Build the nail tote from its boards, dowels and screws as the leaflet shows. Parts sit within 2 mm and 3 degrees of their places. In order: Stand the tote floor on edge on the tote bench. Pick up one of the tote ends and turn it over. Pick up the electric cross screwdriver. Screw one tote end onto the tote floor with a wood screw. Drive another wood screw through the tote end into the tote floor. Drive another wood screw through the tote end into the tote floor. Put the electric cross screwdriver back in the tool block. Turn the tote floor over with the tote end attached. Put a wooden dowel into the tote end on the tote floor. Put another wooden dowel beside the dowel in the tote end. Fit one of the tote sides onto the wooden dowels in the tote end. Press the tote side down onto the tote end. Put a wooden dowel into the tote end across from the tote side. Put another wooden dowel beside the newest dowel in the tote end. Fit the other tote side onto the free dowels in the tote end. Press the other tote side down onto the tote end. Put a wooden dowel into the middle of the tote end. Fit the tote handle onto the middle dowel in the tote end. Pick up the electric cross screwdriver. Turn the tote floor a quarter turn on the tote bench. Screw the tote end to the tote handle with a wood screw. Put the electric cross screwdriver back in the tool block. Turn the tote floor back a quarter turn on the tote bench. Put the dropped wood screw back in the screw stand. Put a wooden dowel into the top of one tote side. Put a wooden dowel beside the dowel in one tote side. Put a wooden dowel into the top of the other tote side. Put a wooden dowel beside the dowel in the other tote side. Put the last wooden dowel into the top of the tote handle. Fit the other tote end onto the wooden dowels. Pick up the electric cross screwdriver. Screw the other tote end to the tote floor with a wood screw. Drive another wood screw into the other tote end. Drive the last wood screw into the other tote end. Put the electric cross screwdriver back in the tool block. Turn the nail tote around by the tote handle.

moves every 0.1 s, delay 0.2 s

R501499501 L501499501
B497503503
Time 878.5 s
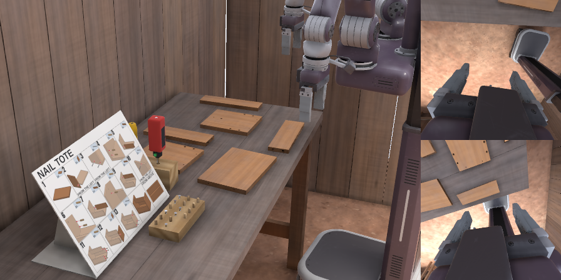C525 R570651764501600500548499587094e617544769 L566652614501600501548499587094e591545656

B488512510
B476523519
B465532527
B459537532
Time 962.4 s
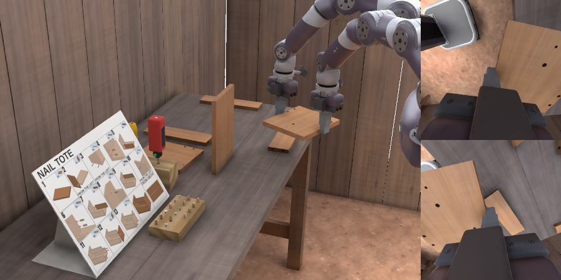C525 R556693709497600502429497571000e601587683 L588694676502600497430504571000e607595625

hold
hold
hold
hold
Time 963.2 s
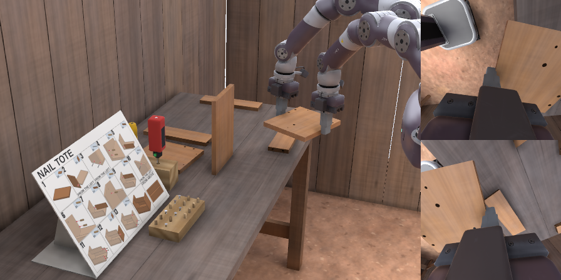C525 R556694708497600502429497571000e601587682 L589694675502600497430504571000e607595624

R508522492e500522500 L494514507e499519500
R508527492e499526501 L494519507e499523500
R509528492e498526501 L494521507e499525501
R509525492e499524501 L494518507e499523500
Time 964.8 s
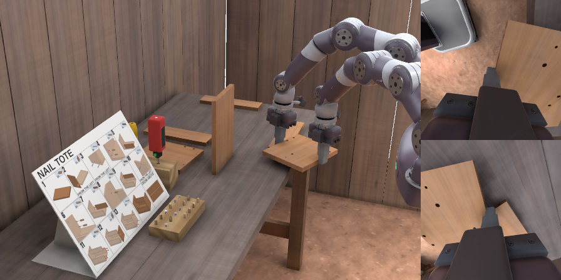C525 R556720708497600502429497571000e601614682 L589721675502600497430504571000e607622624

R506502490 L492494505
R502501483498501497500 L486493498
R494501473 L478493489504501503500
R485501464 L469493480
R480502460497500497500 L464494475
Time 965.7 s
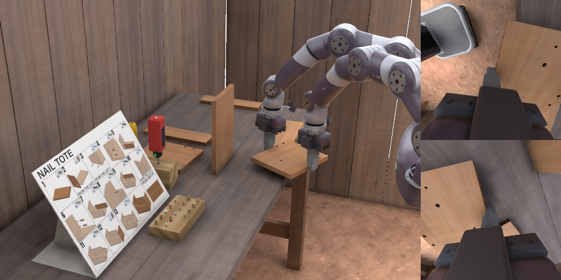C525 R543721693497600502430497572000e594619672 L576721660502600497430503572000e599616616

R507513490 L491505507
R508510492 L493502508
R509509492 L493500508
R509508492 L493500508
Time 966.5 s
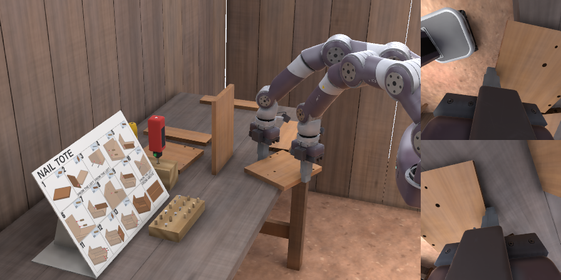C525 R540727690497600502430497571000e592624671 L573728656502600497430504572000e597620616

R506502496 L497496505
R502501499 L500497501
R498498503 L504497496
R494496505 L507496492
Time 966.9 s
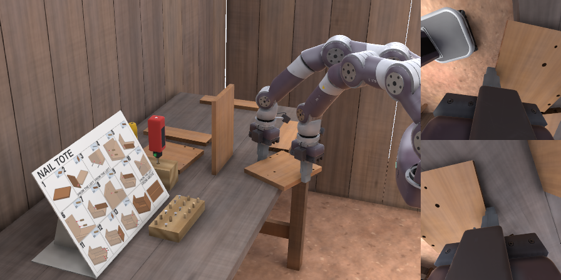C525 R540728690498600501430498571000e592626672 L573728656501600498430502572000e597619616

R494491505 L507494492
R498489501 L503491496
R500491500 L501492498
R501496499
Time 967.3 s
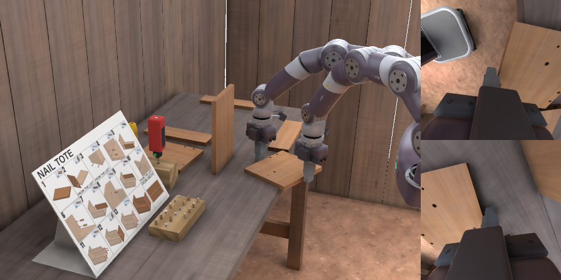C525 R538726692500600499430500572000e592627673 L575726654500600500430500572000e599615614

hold
hold
L499493499
L497487496
L490481490
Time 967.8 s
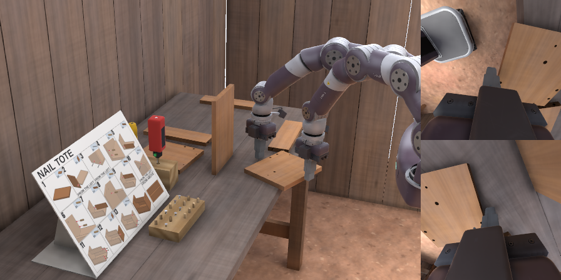C525 R538725692500600499430500572000e592626673 L575725654500600500430500572000e599614614

L482478483
L472477475
R500498499 L464479468
R502492497 L461482464
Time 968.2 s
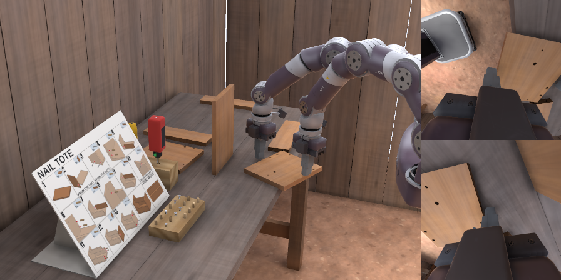C525 R538725692500600499430500572000e592626673 L569717650500600501430499572000e596608608

R506485494500501500510 L459482464
R516477486500502499507 L460482463
R527474478500503499500 L460482464499500501500
R537475468500505500505 L462484466
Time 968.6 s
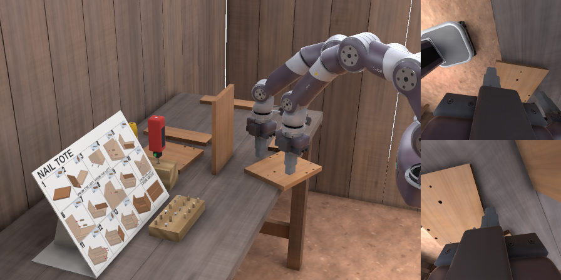C525 R540721690500600499431500572010e593619671 L553709635500600501430499572000e588603598

R543481461500506502511 L466485470
R543489456501507504500 L476489477
R540496455501507506507 L485493486
R536505454500508509500 L493497494
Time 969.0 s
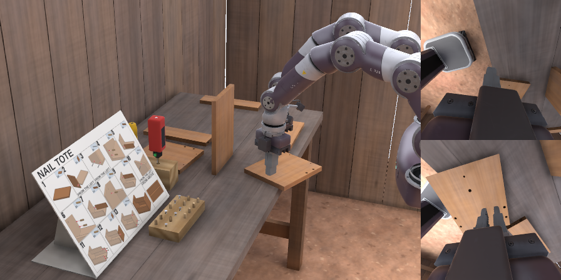C525 R555712677497600500436498577015e602600663 L538703622500600501430500572000e583601590

R532512455499508510508
R524516462499506509500
R517516469498505508500
R513516473498504507500
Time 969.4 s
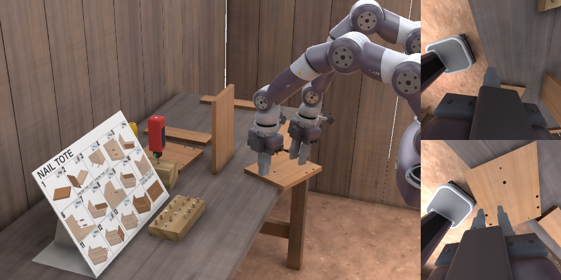C525 R569715659485599502446490583030e607595653 L536702620500600500430500572000e582601590

R514520474499504508507
R516530471499505509500
R520538475502506510507
R520542488509505510500 L500499499
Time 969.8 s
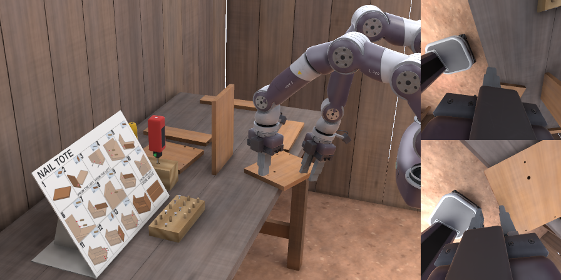C525 R575723649473596502453485587037e606602646 L536702620500600500430500572000e582601590

R519541503516504510505
R515535514522503510500
R510524518521502509500
R506511511513500505500
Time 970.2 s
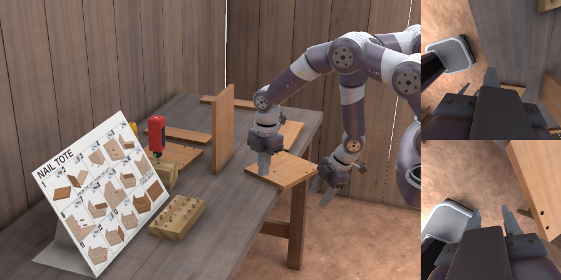C525 R583741646461590519462465586049e600622632 L535702619500600500430500572000e582601590

R502503503504500502500
hold
R500501504505500503500
R499503513514499507500
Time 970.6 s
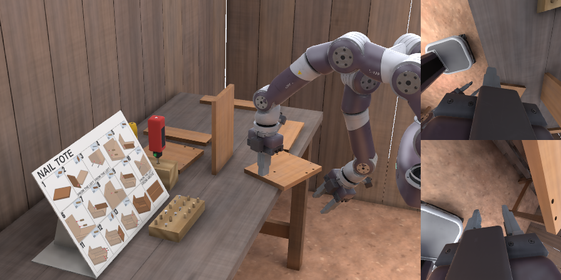C525 R585745650455583533466450580049e600628628 L536702619500600500430500572000e582601590

R499501519522498511500
R499495520526498513500e530533485 Le499500500
R500488518527498513500
R502482515527498513500
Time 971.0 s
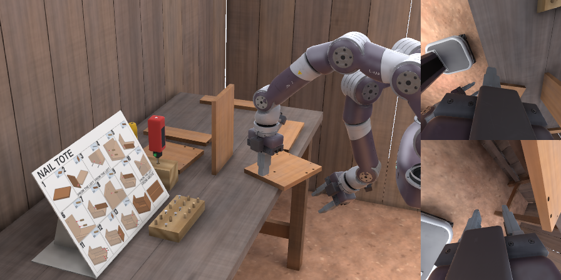C525 R584746656446569549471430566049e604640621 L535702619500600500430500572000e582601590

R501477511528498513500
R502473507528498513500
R504471505526499512500
R504471504524499511500
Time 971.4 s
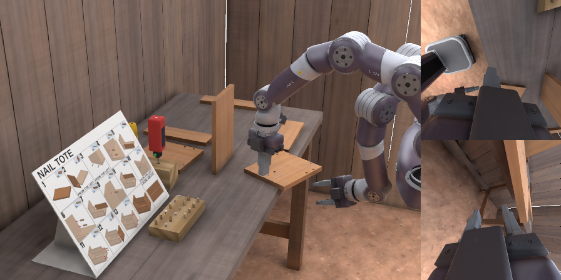C525 R583738661434534567485407533049e611652615 L536702619500600500430500572000e582601590

R502476504519500509500
R499484505512500506500
R498491505507500503500
hold
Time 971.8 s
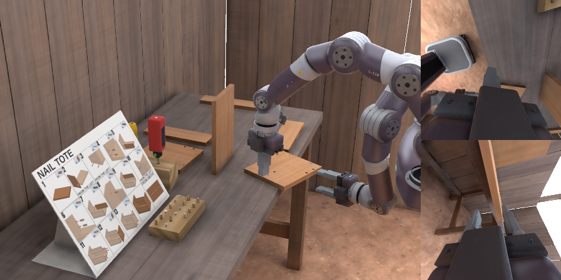C525 R584727663431504572498400504049e612658614 L536702619500600500430500572000e582601590

hold
hold
hold
hold
R500500501 L502499501
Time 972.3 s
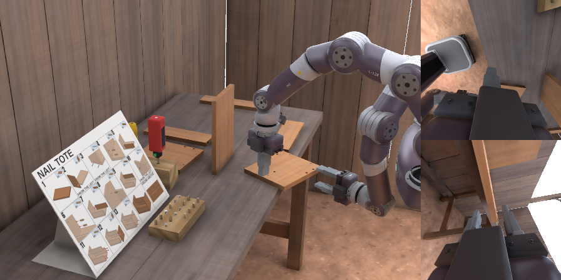C525 R584726664430500572500400500049e612659614 L536702619500600500430500572000e582601590

hold
hold
hold
R496498506500499501500
R491497513
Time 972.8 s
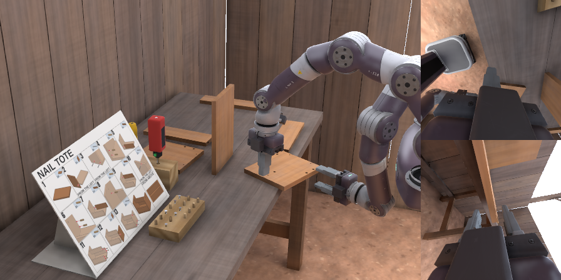C525 R583726664430500572500400500049e612659615 L536702620500600500430500572000e582601590

R485498520501499501500
R481498522
R480498523
R483498520 L501499500
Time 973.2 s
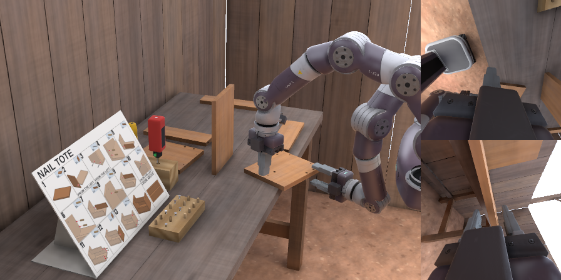C525 R578726670430499571501400499049e606659626 L536702620500600500430500572000e582601590

R488499514
R493499508
R497499503
hold
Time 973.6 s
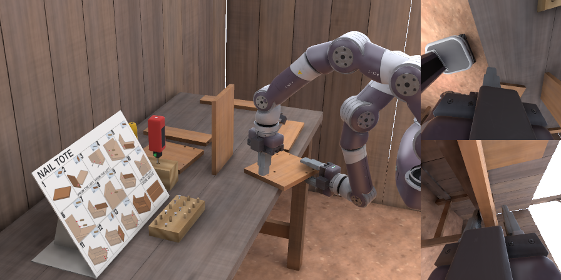C525 R571726677429499571501400499049e603659634 L536702620500600500430500572000e582601590

hold
R501499500500500500460
R501499500500500501460
R501499500500500501472
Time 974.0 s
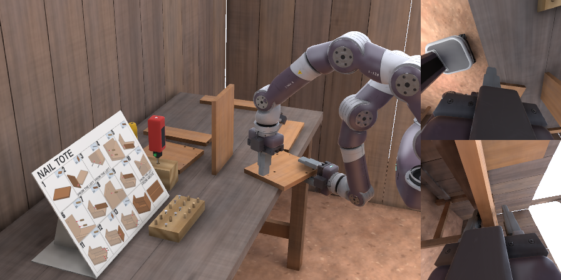C525 R571726678429499571501400499044e602658635 L536702620500600500430500572000e582601590

hold
hold
hold
hold
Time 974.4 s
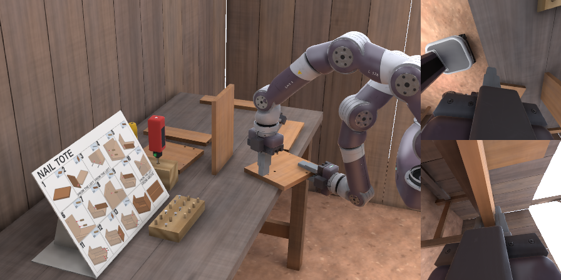C525 R571726678429499571501400499020e603659635 L536702620500600500430500572000e582601590

hold
hold
hold
R501498499
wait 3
R500493500 L502498498
R501487499 L503498496
R501476499499500501500 L503497495
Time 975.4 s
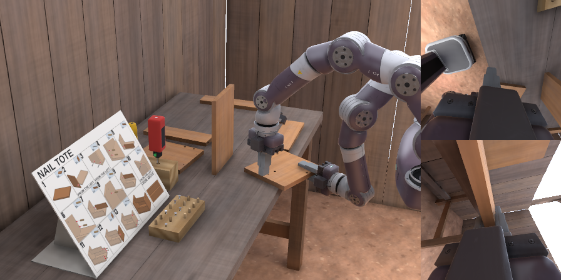C525 R571726678429499571501400499020e602658634 L536702620500600500430500572000e582601590

R501467499498499502500 L503497495
R498465501494498506500 L503497495
R495469503490497510500 L503497496
R491478505484495513500 L503496496
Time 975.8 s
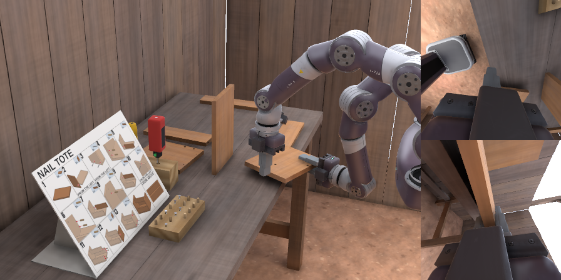C525 R571715677428501570501400502020e602646635 L537701618500600500430500572000e583599589

R489486507480493515500 L503496494
R488489508478493516500 L505496491
R488488507478493516500 L506494489
R488486506478494516500 L507493488
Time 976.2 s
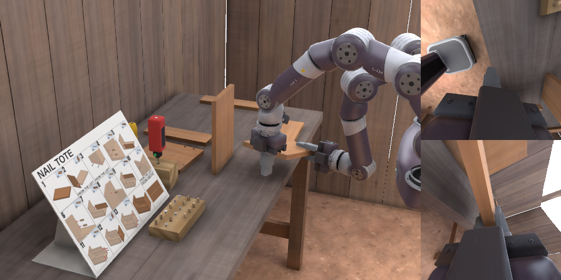C525 R567708680422504563517406528020e603636643 L538700616500600500430500572000e584597587

R489484505477494516500 L506493487
R488483505477493516500 L506494487
R489481504477492516500 L506493487
R489479504477492516500 L506493488
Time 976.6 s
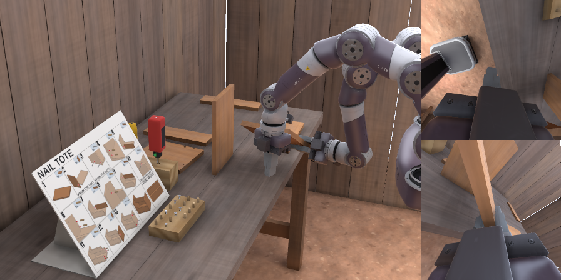C525 R561702682415507553532426560020e605629653 L540698611499600500430499572000e586594584

R489477503477492516500 L507493487
R490476502478491516500 L507493486
R490474501478491516500 L507492486
R491472500478490516500 L507492486
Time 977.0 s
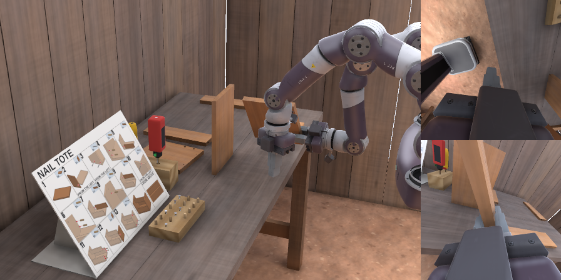C525 R556694683409504541536459584020e609623661 L542695606499600500430499572000e589590580

R492471499478489515500 L506492486
R493470498478488514500 L507493485
R493469498479487514500 L507493486
R495467496479486513500 L507493486
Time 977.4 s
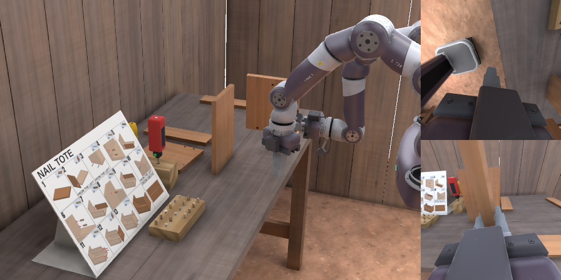C525 R552684683404496527527496596020e613616667 L545692600499600501430499572000e592587576

R496466495480485512500 L507492486
R498466494480484512500 L507492485
R499466493480483511500 L507493485
R501466492481481509500 L506493486
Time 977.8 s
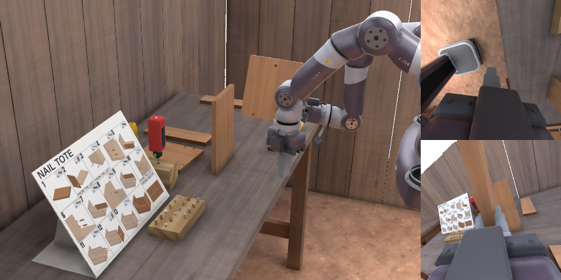C525 R549670681402485509505530595020e617610672 L548689594500600501430499572000e595584573

R503467491482480508500 L507493486
R505468489482479506500 L507492486
R506469488483478505500 L507492486
R508471487484477503500 L507493485
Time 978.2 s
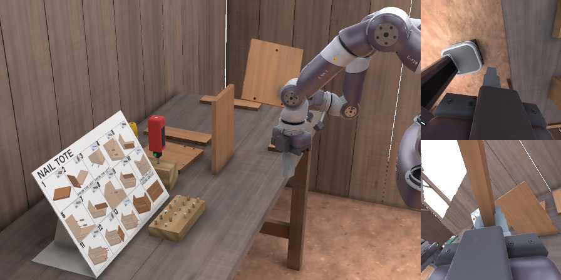C525 R550657678404474488476555580020e622605676 L550687589500600501430499572000e599581569

R511474488485476501500 L506493486
R513478488487476498500 L506494487
R514480487488476496500 L506493488
R516483487489476494500 L507494487
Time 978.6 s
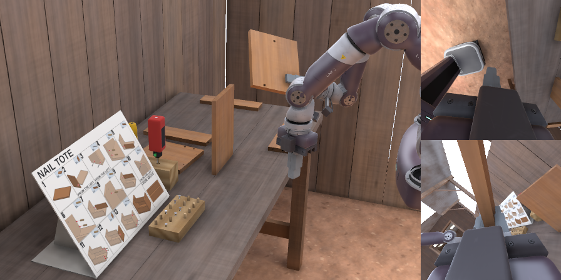C525 R554646673413468463452571552020e625600679 L553684583500600501430499572000e603579566

R517486488490476492500 L506493487
R519490490492477490500 L506493487
R520493491493477488500 L506493488e505494496
R521497493495478486500 L505495490e502493497
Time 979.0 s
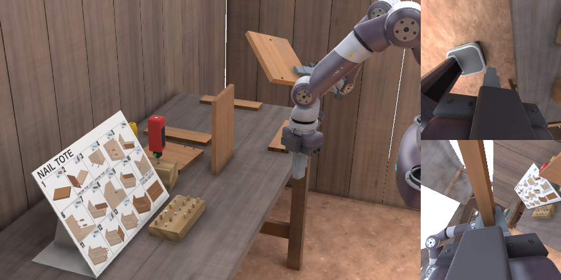C525 R560640668426471439449583522020e628597681 L555681578500600501430499572000e606577564

R521500495496479484500e500498506 L504496492e500494498
R522503498498480482500e502502503 L503498494e500496499
R523505499499482481500e503503501 L503497495e501497499
R522505501501484481500e503502501 L503497495e501497499
